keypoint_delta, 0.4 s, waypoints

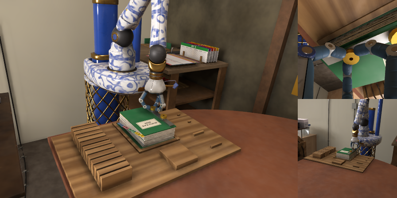R 49 433 907, 1 100 0, -42 0 -91, 20, tips 0 -11 131, 18 10 131, -18 11 131. Base. Camera 524, 2 39 92, 100 -6 0

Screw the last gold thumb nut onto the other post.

R505501494505501468491501532t500502499i491499497m509497495 B500500500
